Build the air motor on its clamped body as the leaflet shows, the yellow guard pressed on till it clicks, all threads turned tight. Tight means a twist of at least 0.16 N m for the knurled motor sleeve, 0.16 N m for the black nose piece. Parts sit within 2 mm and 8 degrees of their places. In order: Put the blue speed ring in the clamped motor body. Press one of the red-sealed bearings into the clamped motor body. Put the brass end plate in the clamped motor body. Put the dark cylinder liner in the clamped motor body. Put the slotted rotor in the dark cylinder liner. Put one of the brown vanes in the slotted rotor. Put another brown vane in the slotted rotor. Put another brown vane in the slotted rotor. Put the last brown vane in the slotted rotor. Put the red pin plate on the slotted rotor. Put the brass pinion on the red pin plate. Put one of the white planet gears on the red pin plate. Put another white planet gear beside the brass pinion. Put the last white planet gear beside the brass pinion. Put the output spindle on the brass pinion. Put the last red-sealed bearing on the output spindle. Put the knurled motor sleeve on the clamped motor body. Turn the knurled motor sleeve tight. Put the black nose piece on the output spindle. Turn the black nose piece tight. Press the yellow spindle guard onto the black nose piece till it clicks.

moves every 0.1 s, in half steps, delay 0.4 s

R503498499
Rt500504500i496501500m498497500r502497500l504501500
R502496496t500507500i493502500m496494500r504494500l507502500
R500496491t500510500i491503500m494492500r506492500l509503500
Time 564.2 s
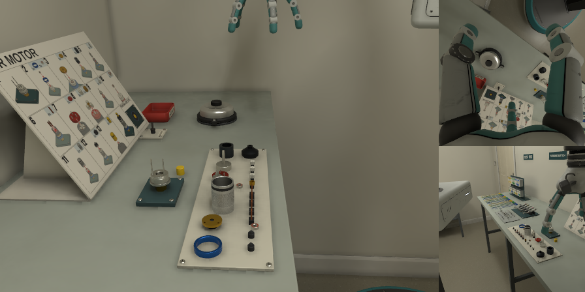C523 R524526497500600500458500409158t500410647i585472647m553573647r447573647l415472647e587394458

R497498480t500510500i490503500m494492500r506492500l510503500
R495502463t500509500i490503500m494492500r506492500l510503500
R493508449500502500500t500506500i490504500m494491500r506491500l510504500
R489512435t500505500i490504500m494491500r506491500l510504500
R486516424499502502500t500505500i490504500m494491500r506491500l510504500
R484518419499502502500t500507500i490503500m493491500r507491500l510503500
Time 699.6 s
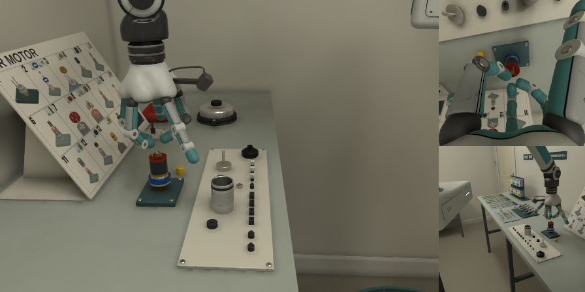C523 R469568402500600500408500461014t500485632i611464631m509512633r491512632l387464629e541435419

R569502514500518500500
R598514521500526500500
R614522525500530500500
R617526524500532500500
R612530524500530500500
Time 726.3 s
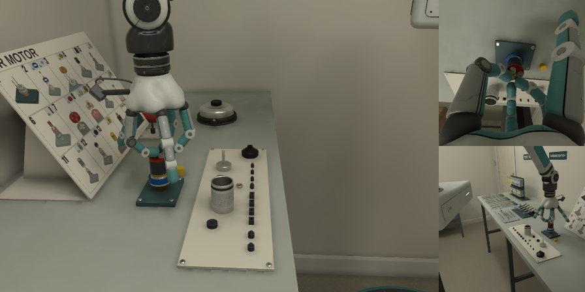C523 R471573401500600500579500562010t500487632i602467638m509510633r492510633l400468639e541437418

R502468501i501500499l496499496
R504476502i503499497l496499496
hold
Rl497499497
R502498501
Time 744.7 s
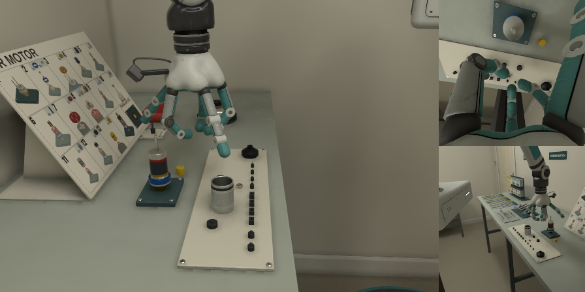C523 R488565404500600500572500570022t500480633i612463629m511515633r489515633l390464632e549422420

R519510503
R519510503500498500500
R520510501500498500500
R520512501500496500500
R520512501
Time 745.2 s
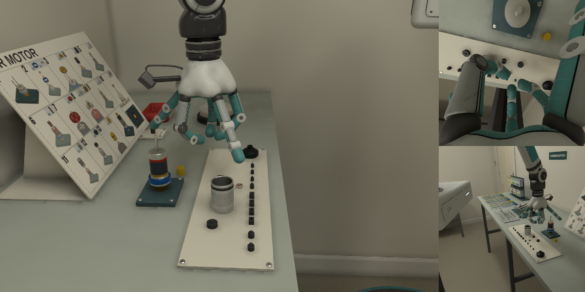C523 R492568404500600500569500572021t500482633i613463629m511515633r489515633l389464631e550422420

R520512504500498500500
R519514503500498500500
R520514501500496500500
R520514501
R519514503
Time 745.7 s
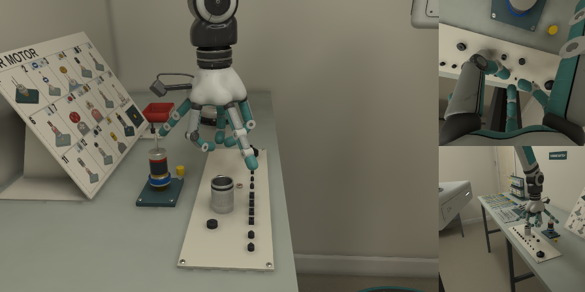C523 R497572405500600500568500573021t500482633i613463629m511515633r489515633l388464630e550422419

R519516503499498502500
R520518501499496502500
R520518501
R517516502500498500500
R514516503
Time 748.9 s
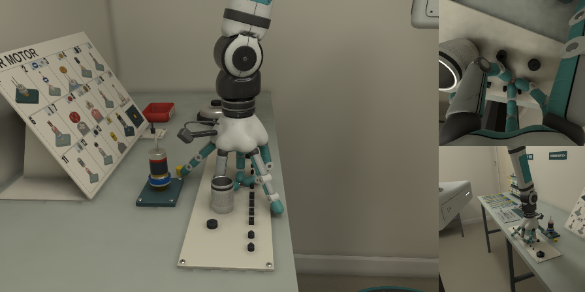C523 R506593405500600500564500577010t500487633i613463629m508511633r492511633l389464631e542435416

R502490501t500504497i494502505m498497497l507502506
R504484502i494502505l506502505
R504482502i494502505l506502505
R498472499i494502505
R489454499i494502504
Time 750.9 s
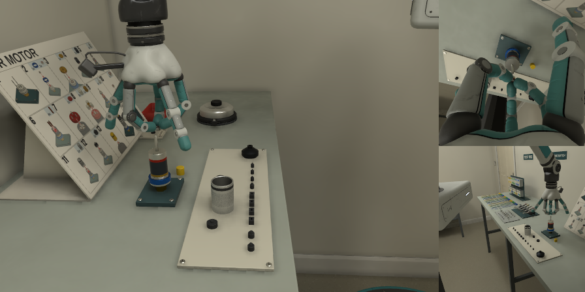C523 R469561402501600500560499580007t500489632i594470643m507509632r493509633l398467639e544431420

R502500501
R499502502
R499504502
R502504501
hold
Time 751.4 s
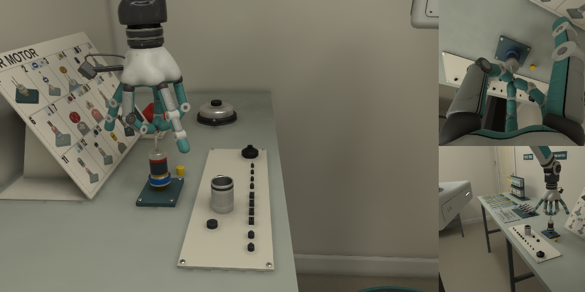C523 R469562402501600500560500580007t500489632i594470643m507509632r493509633l398467639e543431420

hold
R504496502
hold
hold
R502502501
R502504501
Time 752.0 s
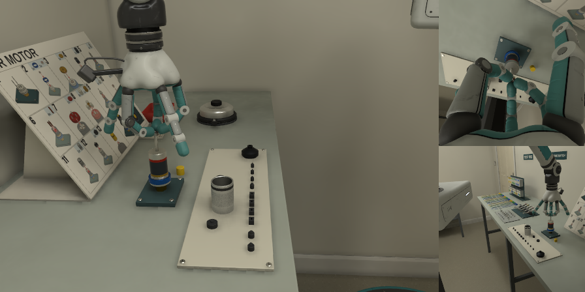C523 R469563402501600500560500580007t500489632i594470643m507509632r493509633l398467639e543433420

R504504502
hold
hold
R504508500t500504497r503496497l499500499
R504516500t500507495i501499499m496494495r505494495
R504524502t500510493i499500500m494493493r506492493l500501500
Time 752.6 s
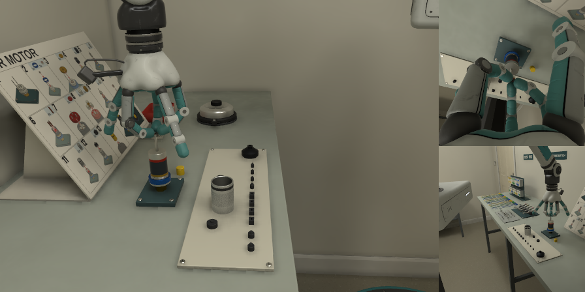C523 R468564402501600500560500580007t500489632i594470643m507509632r493509633l398467639e543433420

R504528502i497501501
R504532502l499500499
R504532502i497501502l499499499
R504532502
R505532503
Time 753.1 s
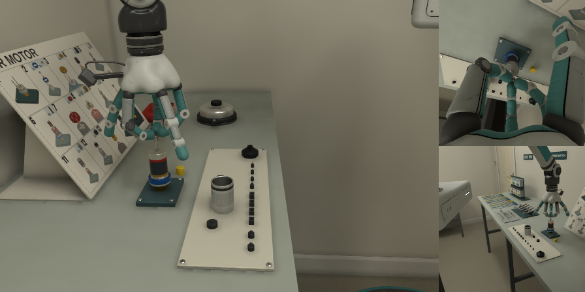C523 R468565402500600500560500580007t500489632i594470643m507509632r493509632l400468640e542434420

R505534503
R504532502
R506526501
R505522503
R505512503
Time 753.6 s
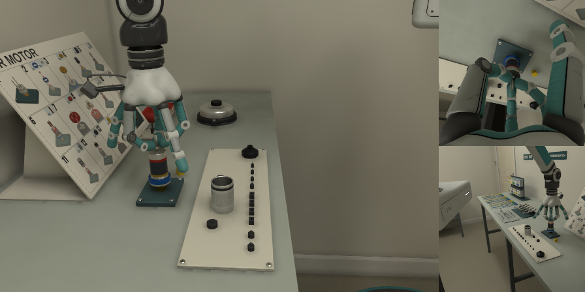C523 R468571402500600500560500580007t500489632i590471645m507509632r493509632l403469642e540438419

R505502503
R505498503
R505496503
R505496503
hold
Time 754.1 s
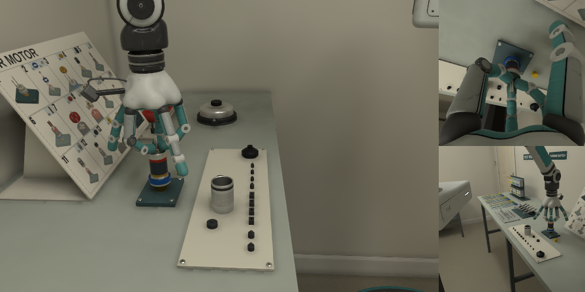C523 R468572402500600500560500580008t500489631i590471645m507510631r492510631l403469642e540439419

hold
hold
hold
hold
Rt500505495m497495496r504495496l498499499
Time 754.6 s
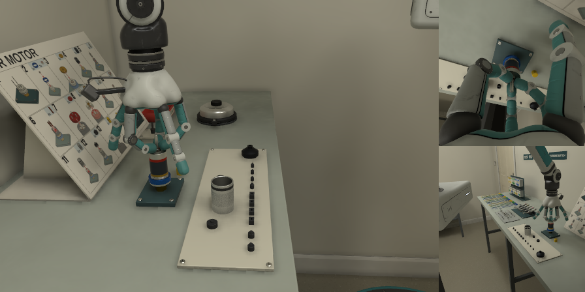C523 R469571402501600500560500580007t500489632i590471645m507509632r493510632l403469642e540438419

Rt500501500m500499500r500499500l499500500
Rt500499500m500501500r500501500
Rm501501500r499501500
Rt500498500m501502500
Rt500497500i504499498m501502500r499502500l496499497
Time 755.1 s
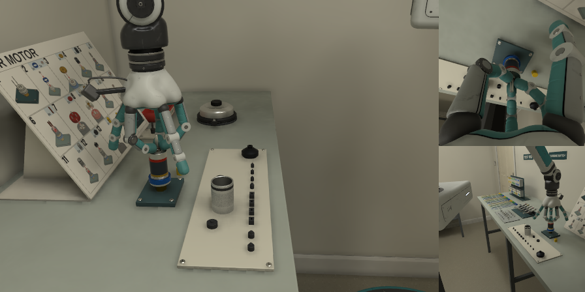C523 R469571402501600500560500580007t500489632i590471645m507509632r493510632l403469642e540438419

Rt500494500i513496492m503504500r498504500l490497493
Ri513496492m502503500l492497494
Rt500497500i513496491l488496490
Ri511496492l493498494
R502488501i509497493l491497493
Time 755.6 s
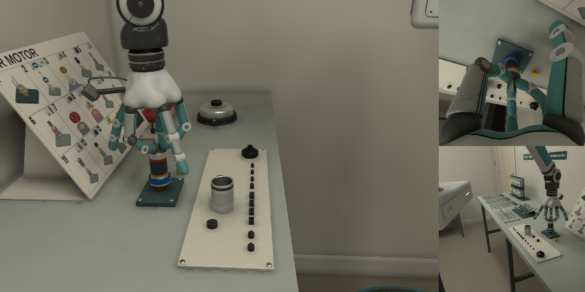C523 R469571402501600500560500580011t500487633i590471645m508511632r492511633l404469643e540438419

R502466501i507498494l494498495
R504448502
R504444502i502499498l498499498
R504456502
R502476501
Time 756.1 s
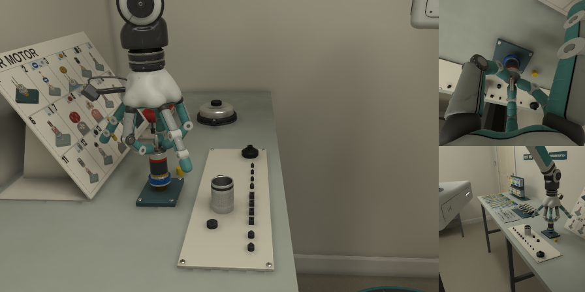C523 R469571402501600500560500580019t500483632i609465632m510514632r490514633l392465633e541437419

hold
hold
hold
Rt500498502i499500501m502502502r499502502l501500501
Rt500484511i493502506m510513511r490513511l506502505
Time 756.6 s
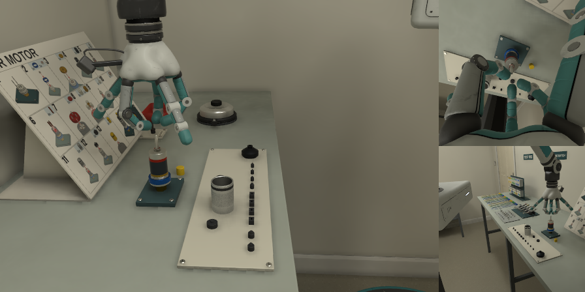C523 R469560403501600500560500580019t500483632i613463629m510514632r490514633l388463629e544430420

Rt500460518i484505512m525534518r475534518l516505512
Rt500443513i477508515m533546514r467546513l523508515
Rt500446503i479507512m531543504r469543504l521507512
Rt500464496m522531496r478530496
Rr488516496
hold
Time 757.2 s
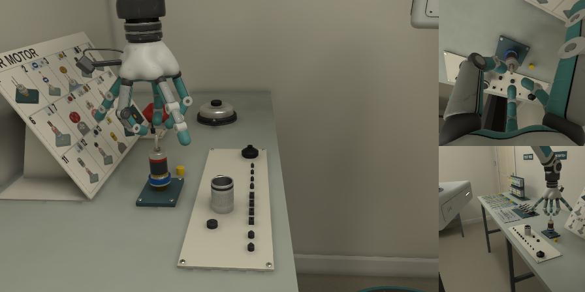C523 R469560402501600500560500580050t500466644i607465634m519526643r481527644l393465634e544430420

hold
hold
R504494500t500508500i496501500m498497500r502497500l504501500
R504490500t500512500i493502500m496494500r504495500l507502500
R505488498499498502500t500512500i491503500m494492500r506492500l510503500
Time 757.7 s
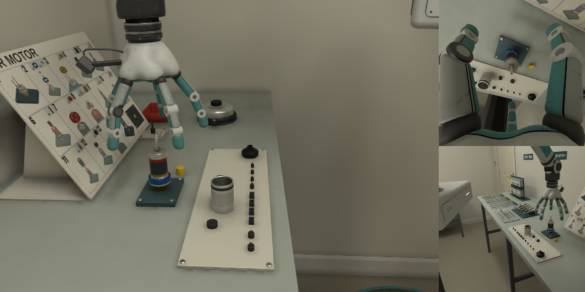C523 R469560402501600500560500580158t500410646i586472646m552572647r448572647l414472646e544430420

R508490498t500509500i490503500m494492500r506492500l510503500
R513494498500498500500t500506500i490503500m494491500r506492500l510503500
R516496495t500505500i490503500m494491500r506492500l510503500
R517496493500498500500t500504500i490504500m493491500r506491500l511504500
R520496493500496500500t500505500i489504500m493491500r506491500l511504500
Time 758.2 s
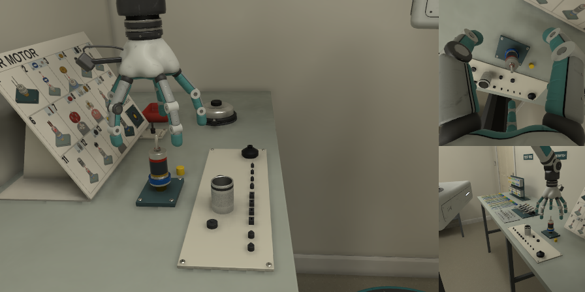C523 R469558402500600500560500580147t500421646i579474647m549567647r451567647l421474646e545429420

R523498492t500506500i489504500m493491500r506491500l511504500
R521498491500498500500t500507500i489504500m493491500r506491500l511504500
R521498491500498500500t500508500i489504500m493490500r507491500l511504500
R521498491500496500500t500508500i489504500m493490500r507491500l511504500
R523500492500496500500t500509500i489503500m493490500r507491500l511503500
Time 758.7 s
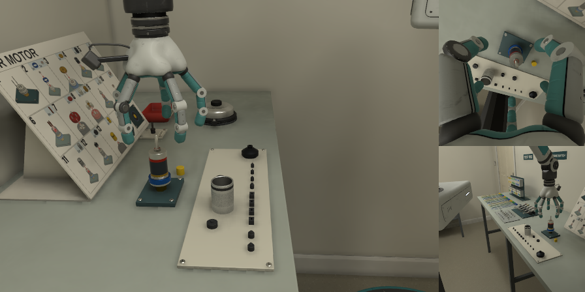C523 R472558400500600500558500581120t500430647i564479647m539554647r460554647l437480646e546427419

R523502492t500508500i488503500m493490500r507491500l511503500
R521502491500498500500t500509500i488503500m493490500r507490500l511503500
R521502491500496500500t500510500i488504500m493490500r507490500l511504500
R521500491t500511500i490504500m496495500r507490500l510503500
R521502491500496500500t500511500i495502500m497496500r504495500l505502500
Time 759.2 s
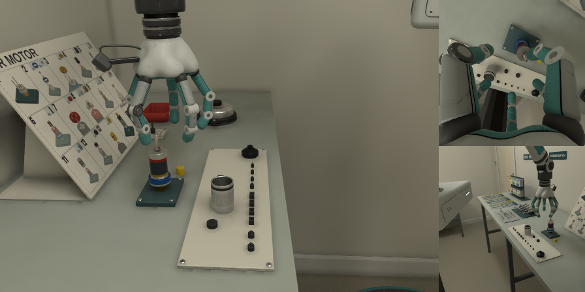C523 R477558398500600500556500583090t500442647i548485647m529540647r470541647l453485647e548425418

R521504491t500511500i496501500m498497500r503496500l504501500
R520504493500498500500t500511500
R522504493500498500500t500508497i486504495m492489495r509488494l514504495
R523506492500496500500t500501500i499500500m499499500r501499500l501500500
R522506489t500501500r499501500
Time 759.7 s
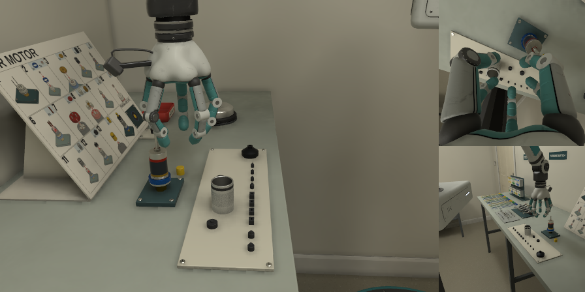C523 R482559395500600500553500585060t500457647i532490647m521529647r480528647l467489647e550423416

R521508491499496502500t500508498i493503497m495493497r504494497l507503497
R521508491t500500501i503499501m502502501r498503501l497499501
R523508492500498500500t500501500i500500499m500499500r500499500l501500500
R521510491500496500500t500497501i507498502m504506502r496506502l494498502
R521512491t500499501r498503501l496499501
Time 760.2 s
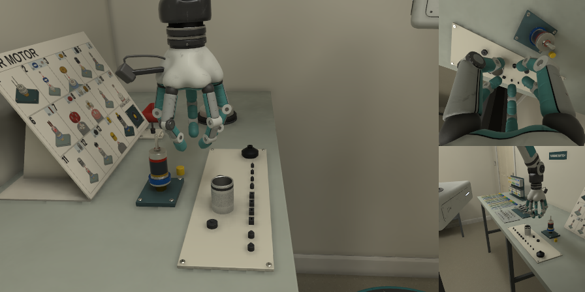C523 R487561392501600501551499586045t500466646i527491646m517524646r483523646l472491646e551422414

R523512492500498500500
R523512492500498500500
R520514493500496500500
R520516493
R518516492500498500500
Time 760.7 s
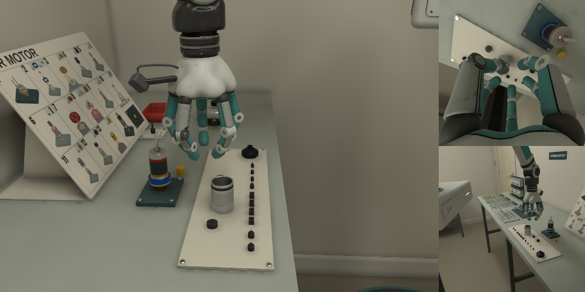C523 R492564390500600500548500587046t500469646i529491646m518525646r482525646l471490646e552422412

R517516493500498500500
R514514496
R510514498500498500500
R505514498
R504514500
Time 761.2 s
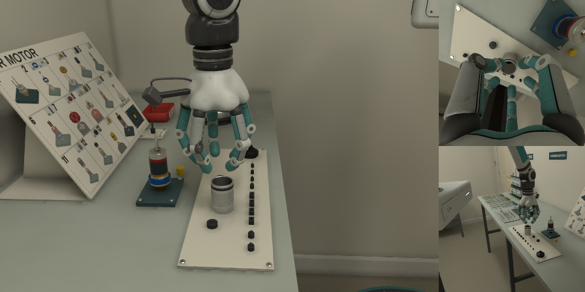C523 R497569387500600501547499589048t500468647i530490646m519526646r482525646l470490646e552423410

R504508500
hold
hold
hold
R499514502
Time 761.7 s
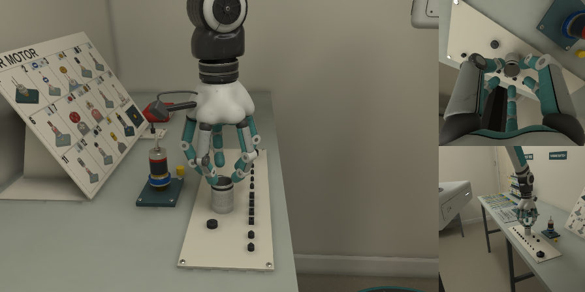C523 R499573386500600501545499589048t500468647i530490646m519526646r482525646l470490646e551426409

R499530502
R501534503
R502526501
R504514502
hold
hold
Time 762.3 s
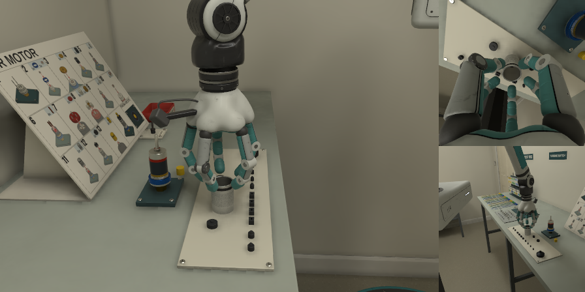C523 R499577386501600501545499589048t500468647i530490646m519526646r482525646l470490646e549428408

Rt500503499i499500500m499499500r501499500l501500500
Rt500506499i496501500m497496500r503496500l504501500
Rt500505500
Rt500504500i496501500m497496500r503496500l504501500
Rt500504500i496501500m497496500r503496500l504502500
Ri496501500m497496500l504502500
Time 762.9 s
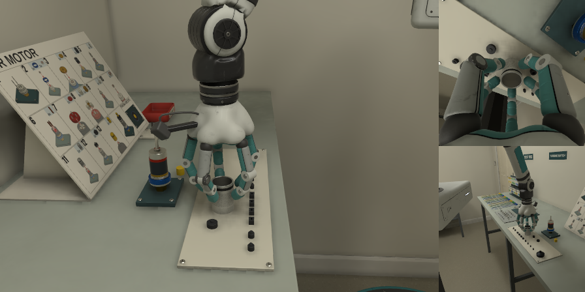C523 R499581386500600501545499589047t500468647i530490646m519526646r482525646l470490646e548431407

Rt500501500i499500500m500499500r500499500l500501500
Rt500505497i494502497m496494496r504494496l506502497
Rt500510495i487504494m492489493r509488493l513504494
Rt500513493i484506491m489485490r511485490l517505491
Rt500512494m490486492l515505492
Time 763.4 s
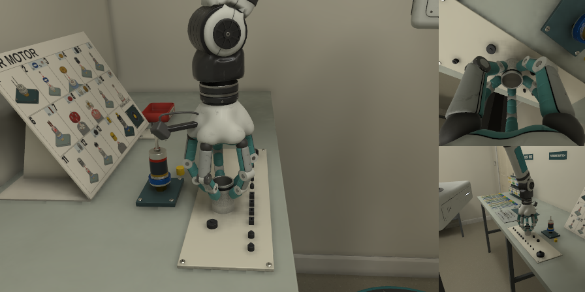C523 R499581386500600501545499589035t500474647i525492647m515521647r485521647l475492647e548431407

R502494501
R502488501m490487492r510486492
R502480501499496502500
R501474503499488502500
R496468503500470500500
R493466505501450498500
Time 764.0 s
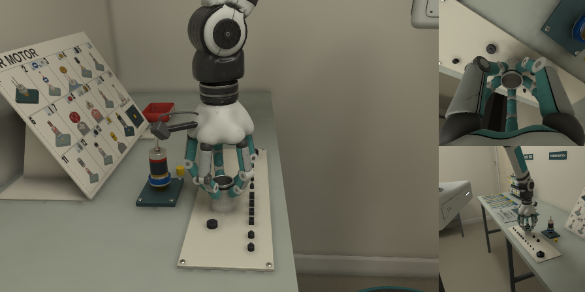C523 R499581386500600501545499589032t500476646i523492645m514520646r486519646l477493645e548431407

R486464509500426500500
R484464512498408499500
R482464513498402499500
R483466511500400500500
R483468511500398500500
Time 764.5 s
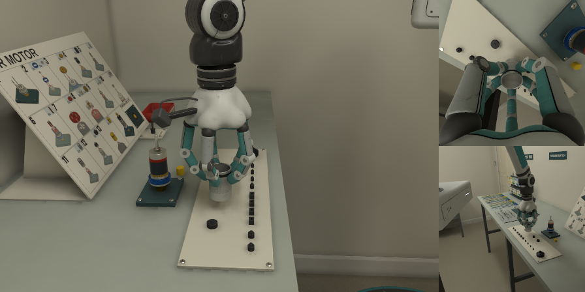C523 R498575387500600501531500595033t500476646i523492645m514520646r486519646l477493645e550427409

R483470511500398500500
R482472513500400500500
R483472511500400500500
R483472511500398500500i485504493l514504493
R483474511500398500500
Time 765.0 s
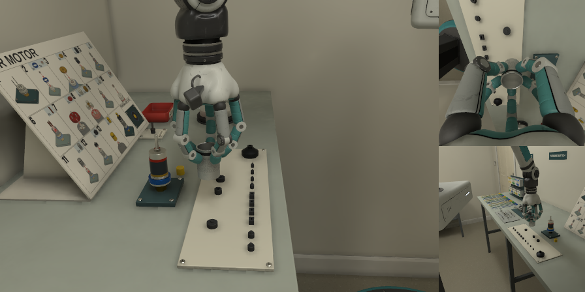C523 R492566390500600500441500580033t500476646i523493645m514520646r486519646l477493645e552423412

R484476512500400500500
R483478511500400500500
R483480511500398500500
R483482511500398500500
R482480513500400500500
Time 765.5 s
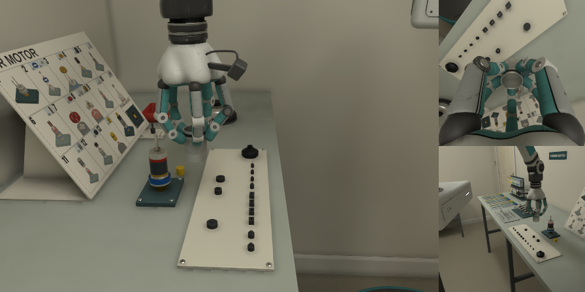C523 R487559393500600500400500500033t500476646i523492646m514520646r486519646l477493645e552421415

R484482514500400500500
R484484512499398502500
R483484511499398502500
R483484511500398500500
R483486511500400500500
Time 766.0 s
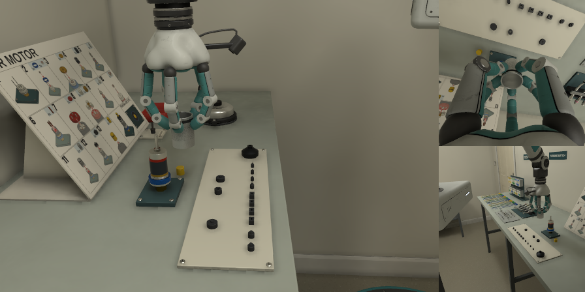C523 R481554396500600500440500420033t500476646i523492646m514520646r486519646l477493645e552420417

R483488511500398500500
R482488513500396500500
R482488513500394500500
R483490511499394502500
R484494512499402502500
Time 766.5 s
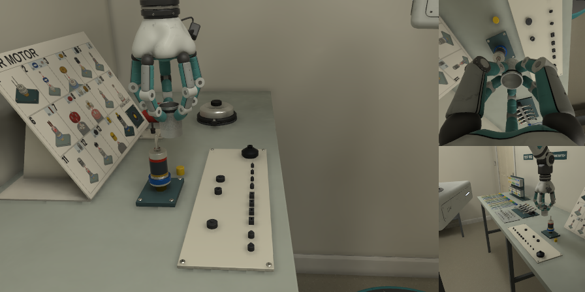C523 R476550398500600500528500404033t500476646i523492646m514520646r486519646l477493645e551421419

R487498511500420500500
R492504507500442500500
R498510504499466502500
R501510503499484502500
hold
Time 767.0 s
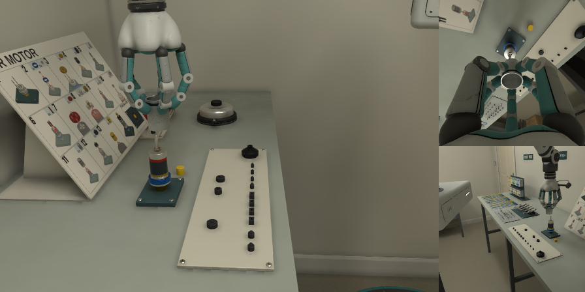C523 R471549401500600500594500467033t500476646i523492646m514520646r486519646l477493645e549423421

R502500501
hold
hold
R502498501
R502504501
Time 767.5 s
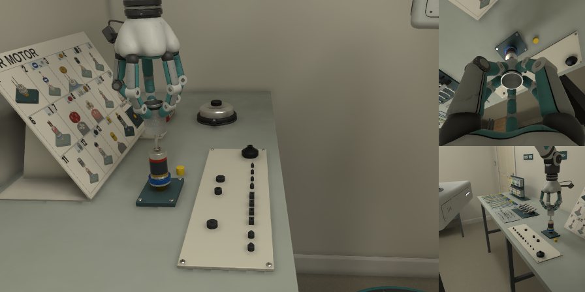C523 R469551402500600500600500497033t500476646i523492646m514520646r486519646l477493645e547425421

R502516501
R502530501
R502536501
R504534502
R504520500
Rr511486491
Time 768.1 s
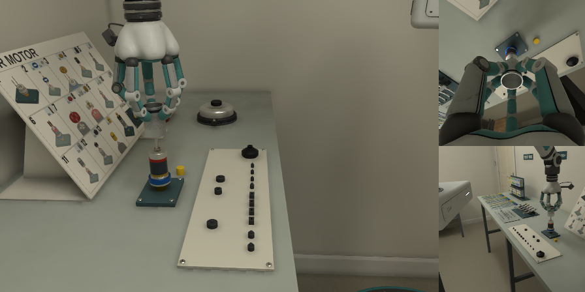C523 R469553402500600500600500496033t500476646i523492646m514520646r486519646l477493645e547426421

hold
R504496502
hold
hold
R502502501
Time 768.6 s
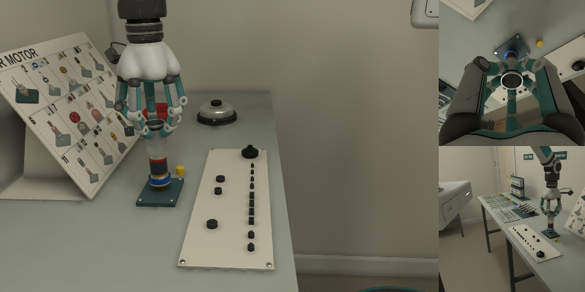C523 R469560402500600500600500496033t500476646i523492646m514520646r486519646l477493645e544430420

R502504501
R502508501
R502508501
R504510502
hold
hold
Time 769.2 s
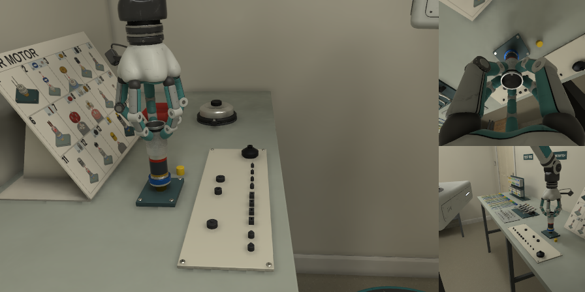C523 R469561402500600500600500496033t500476646i523492646m514520646r486520646l477493645e544431420

R502498501
hold
R503500499
R503510499
R504524502
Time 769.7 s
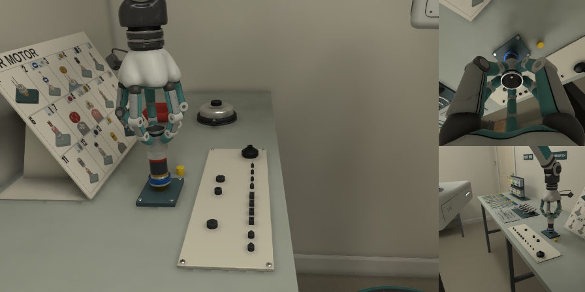C523 R469563402500600500600500496033t500476646i523492646m514520646r486520646l477493645e543432420

R504530502
R502530501
R504526502
R504518502
R502508501
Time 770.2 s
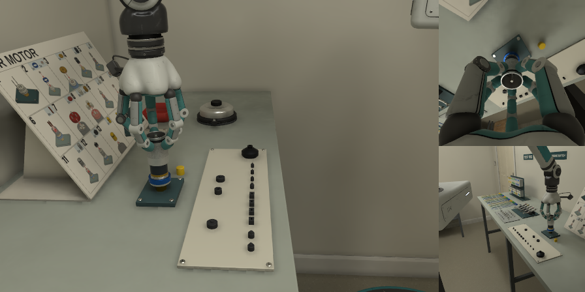C523 R469567402500600500600500496032t500476646i523492646m514520646r486520646l477493645e542434420

hold
R504498502i486505493m491487492l514503493
hold
R504498502500506500500
R504498502500542500500
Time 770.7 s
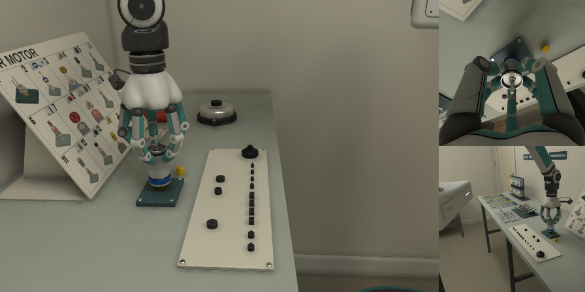C523 R469572402500600500600500496032t500476646i523492646m514520646r486519646l477492645e540438419

R502500501500582500500
R502498501500604500500
R504498502500608500500
R504500502500606500500
R504498502500606500500
R504498502500606500500
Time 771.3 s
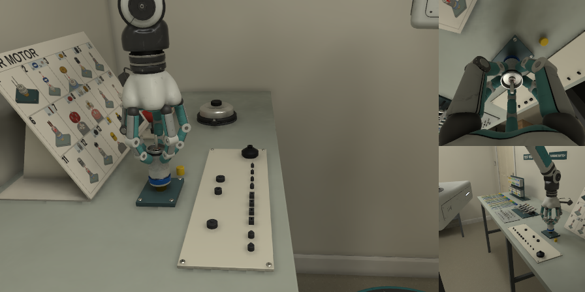C523 R469572402500600500594500467032t500476646i523492646m514519645r486519646l477492645e540438419

R504500502500608500500
R504498502500608500500
R504498502500606500500
R504500502500606500500
R504498502500608500500
